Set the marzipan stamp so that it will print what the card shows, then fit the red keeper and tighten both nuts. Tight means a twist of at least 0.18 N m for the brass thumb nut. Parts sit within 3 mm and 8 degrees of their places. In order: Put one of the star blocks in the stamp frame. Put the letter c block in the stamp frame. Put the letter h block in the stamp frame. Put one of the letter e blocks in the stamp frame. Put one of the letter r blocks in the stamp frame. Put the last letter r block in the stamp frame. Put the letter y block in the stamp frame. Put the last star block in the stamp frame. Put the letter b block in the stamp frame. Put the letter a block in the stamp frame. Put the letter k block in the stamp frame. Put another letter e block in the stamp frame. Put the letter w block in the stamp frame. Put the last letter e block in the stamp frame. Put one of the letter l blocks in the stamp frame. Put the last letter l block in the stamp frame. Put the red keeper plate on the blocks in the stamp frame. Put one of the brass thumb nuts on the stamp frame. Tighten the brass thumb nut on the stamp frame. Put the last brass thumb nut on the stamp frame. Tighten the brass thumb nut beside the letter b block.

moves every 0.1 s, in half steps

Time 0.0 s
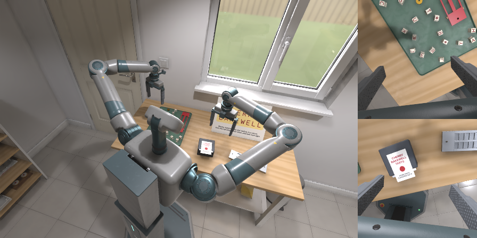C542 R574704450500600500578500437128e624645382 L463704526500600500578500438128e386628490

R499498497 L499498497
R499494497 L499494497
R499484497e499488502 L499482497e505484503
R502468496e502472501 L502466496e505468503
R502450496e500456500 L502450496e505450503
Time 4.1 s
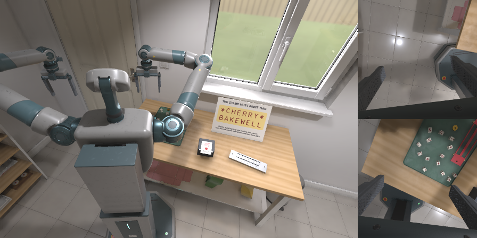C542 R452672506500600500600500507128e538613488 L319673487500600500600500507128e288596411

B500518548
B500514538
B500510527
B500506515
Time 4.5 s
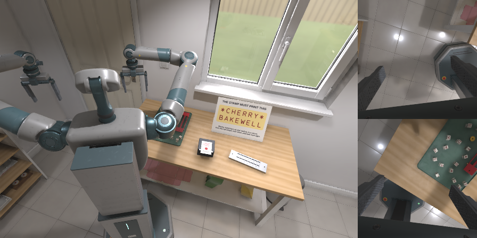C542 R433673506501600500599499517128e519614499 L303673474501600500599499517128e279596394

hold
hold
hold
hold
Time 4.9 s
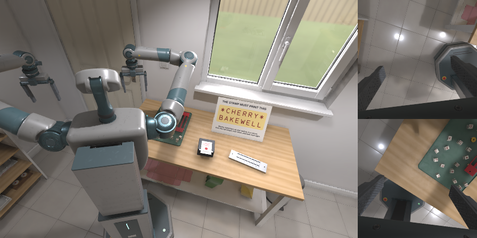C542 R433673506500600500599500517128e517613499 L303672474500600500598500518128e278596392

hold
hold
hold
hold
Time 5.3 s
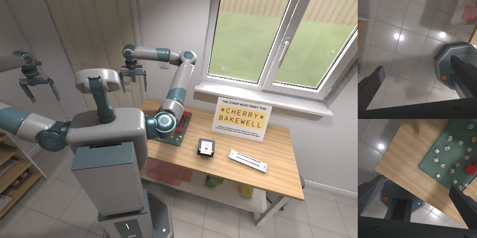C542 R432672506500600500599500517128e517613499 L303673474500600500598500518128e278596392

hold
R504494497 L504494497
R501482498e497486501 L501482498e502484505
R501466498e497470501 L501466498e502468505
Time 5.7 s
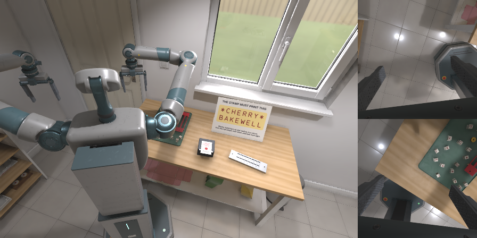C542 R433671506500600500599500517128e517613499 L303671474500600500598500517128e278596392

R502456496e496458503 L502454496e501454507
R504460497e498464504 L505458496e501458507
Re498480504
L503490499
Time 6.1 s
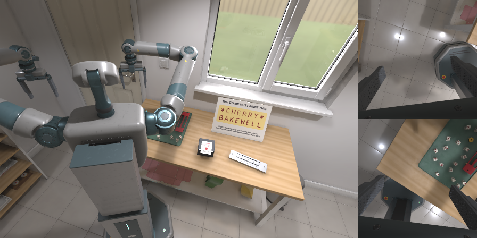C542 R433665506500600500599500517128e517606499 L303665473500600500598500517128e278589392

R503498499
hold
hold
hold
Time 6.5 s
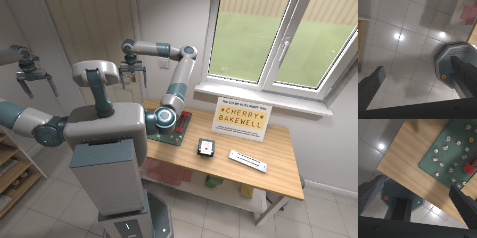C542 R432665506500600500599500517128e517606499 L303665474500600500598500518128e278589392

R515516497500502500460
R529538497500506500460
R544566498500518500460
R555582499500530500460
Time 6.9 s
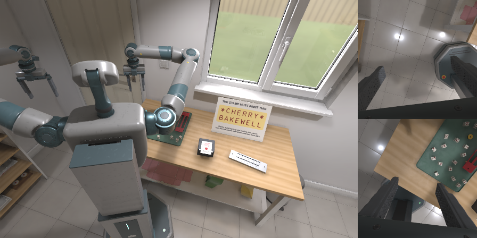C542 R437672506501600500599500511059e520609500 L303665474500600500598500518128e278589392

R560590497500540500460e556548495
R561592495500544500485e558546492
R559592494500544500500e555546490
R558592496500544500500e553548489
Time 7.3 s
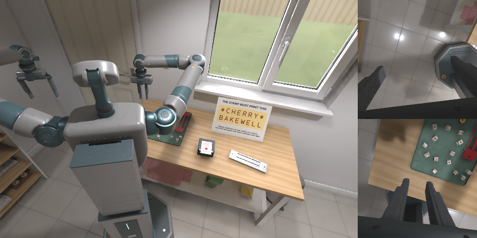C542 R447689506500600500599500486032e530617498 L303665474500600500598500518128e278589392

R558592496500546500500
R557592498502546501500
R558594496502546501500
R558594496502544501500
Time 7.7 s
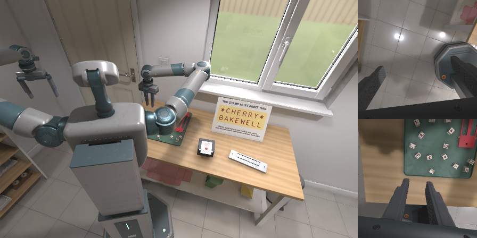C542 R456705506500600500591500459032e539626496 L303665474500600500598500518128e278589392

R556592495500544500500
R556592495500544500500e544552480
R555594497500546500500e542550479
R555594497500546500500e541552476
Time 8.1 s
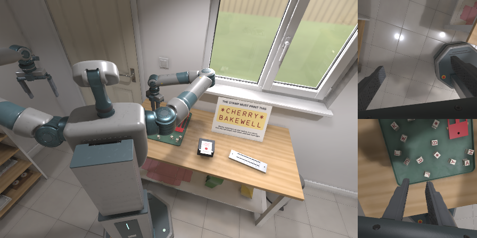C542 R465719505500600500580500439032e547636492 L303665474500600500598500517128e278589392

R555594497500546500500e539554477 Le502498505
R555594497502544501500e537554476
R555592499502544501500
R553596498502544501500
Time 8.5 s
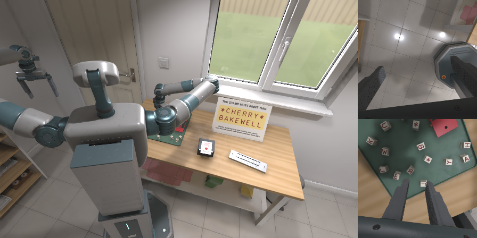C542 R475738505500600500558500418032e554645488 L303665474500600500598500518128e278589392

R551596497500546500500
R549596496500544500500
R547598497500536500500
R540594496502526501500e511544483
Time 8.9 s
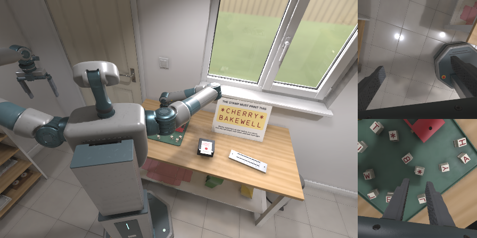C542 R483755505500600499536499407032e558654483 L303665474500600500598500518128e278589392

R526578498502516501500
R514556498
R505530498
hold
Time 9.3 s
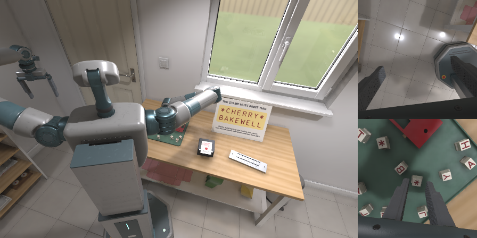C542 R486764505500600500531500405032e559659482 L303665474500600500598500517128e278589392

hold
hold
R501500498
hold
R501508498
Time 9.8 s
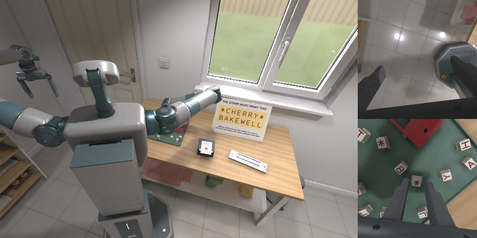C542 R486765505500600500531500405032e559660482 L303665474500600500598500518128e278589392

R498522499
R496534498
R498538499
R499530497
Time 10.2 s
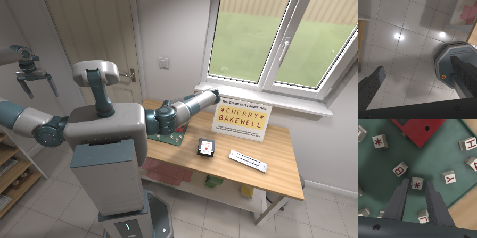C542 R485769505500600500531500405032e558662483 L303665474500600500598500518128e278589392

R502518496
R501508498
hold
hold
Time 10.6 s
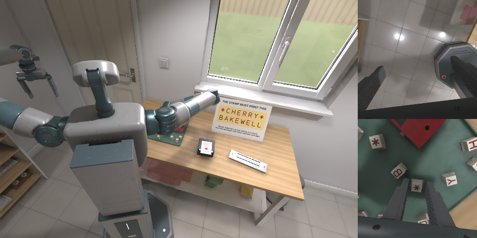C542 R486772505500600500531500405032e557664483 L303665474500600500598500518128e278589392

hold
R501498498501500498468
hold
hold
hold
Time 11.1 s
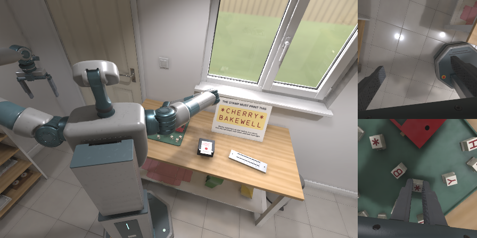C542 R486772505501600500531500405018e557664483 L303665474500600500598500518128e278589392

R501486498
R501462498
R515434492
R540414482500502500500e549446466
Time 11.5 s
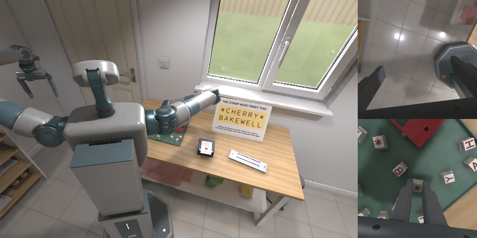C542 R486767505501600501531500405018e558661482 L303665474500600500598500518128e278589392

R571412467499506502500
R597424455499510502500
R614440448498516499500
R621448447498518499500
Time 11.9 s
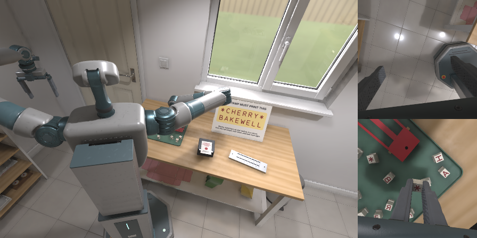C542 R500754498500600501527501404018e573653468 L303665474500600500598500517128e278589392

R622452446498518499500
R622454446498518499500
R625460445499518497500
R626464447499520497500
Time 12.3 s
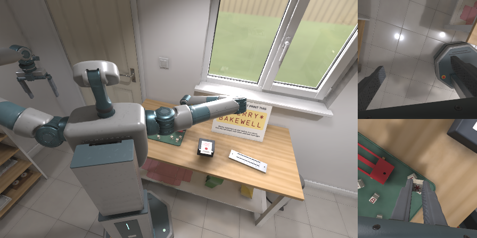C542 R521746489500600500516500401018e587649444 L303665474500600500598500518128e278589392

R627468448500520500500
R629474449500520500500
R631478450500518500500e523494357
R630484452499518497500e516502367
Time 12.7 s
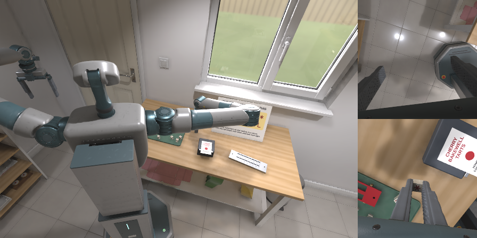C542 R543741481500600500504500400018e594646418 L303665474500600500598500518128e278589392

R632490453499518497500e509504377
R632494453501518498500
R634498454500520500500
R634500454500520500500
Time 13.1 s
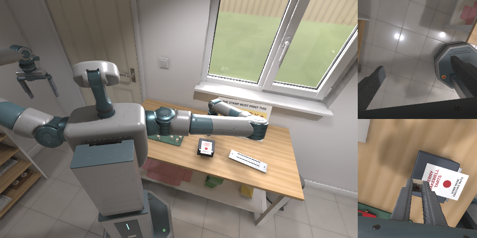C542 R563740474500600500495500400018e595647397 L303665474500600500598500518128e278589393

R634500454499520497500e493496427
R634504454499518497500e492502437
R632506453499518497500e492502442
R631510450501518498500e491504455
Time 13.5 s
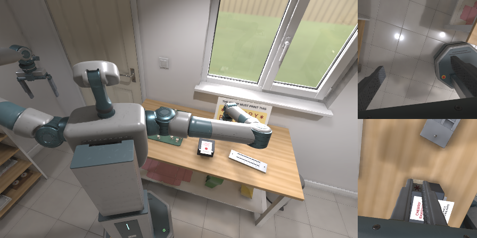C542 R589741465500600500482500402018e594646385 L303665474500600500598500518128e278589393

R629514449501520498500e492502462
R628518446501520498500e493506470
R627522444501518498500e496506482
R626526443501518498500e498508490
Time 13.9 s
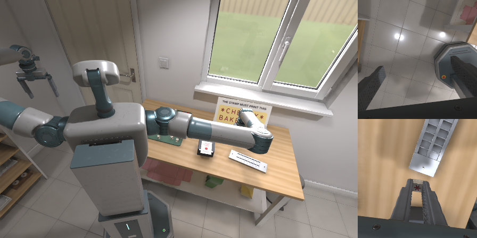C542 R611744457499600500471500404018e592647379 L303665474500600500598500517128e278588393

R624528442501518498500e498510495
R622532441499520497500e499516502
R622532441499518497500e501522512
R621536438499518497500
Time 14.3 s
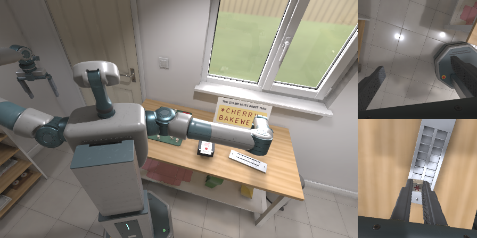C542 R633750447499600500461500408018e592650380 L303665474500600500598500518128e278589393

R617540443501514498500
R608550447501512498500
R584552458
R554550474
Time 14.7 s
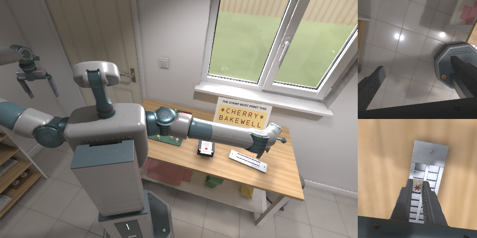C542 R651758438499600500454500411018e593655387 L303665474500600500598500518128e278589393

R524536488
R507518495499500497500
hold
hold
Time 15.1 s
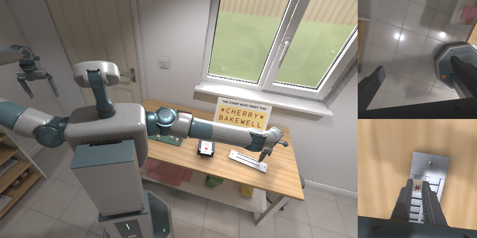C542 R655763436500600500453500411018e593658390 L303665474500600500598500517128e278589393

hold
hold
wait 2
R496496498
hold
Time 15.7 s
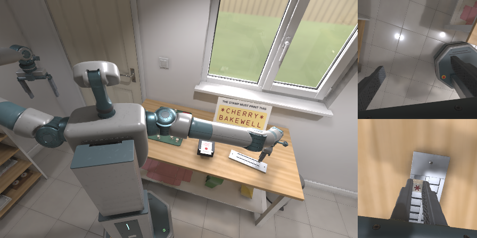C542 R654763436500600500454500411018e593658390 L303665474500600500598500518128e278589393

hold
hold
R499502493e496506494
R499506488e497514492
R498514486e496514494
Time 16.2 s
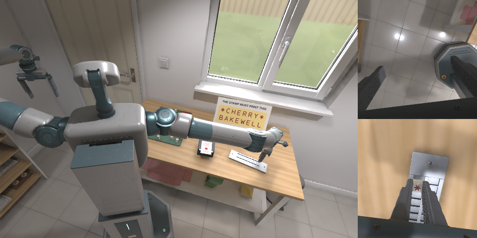C542 R654763436500600500454500411018e593659389 L303665474500600500598500518128e278589393

R498520490
R498524495
R498522499
R500520500
